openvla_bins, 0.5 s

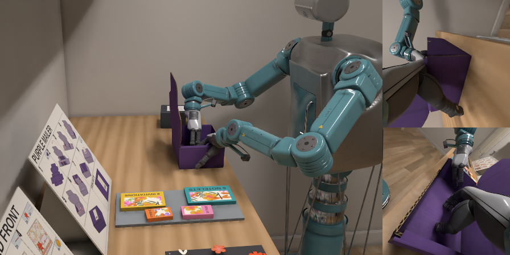R 16 73 1679, -2 95 32, -2 32 -95, 46, tips 15 17 124, 21 78 125, 4 78 125. L 20 107 1533, -71 66 25, 5 40 -91, 45, tips 16 7 123, 21 -54 125, 4 -52 124. Base. Camera 627, 2 -95 -32

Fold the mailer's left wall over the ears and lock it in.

128 128 128 128 128 128 126 128 128 128 128 128 128 128 127 127 128 127 127 132 133 130 78 128 128 128 127 131 126 128 128 128 128 128 128
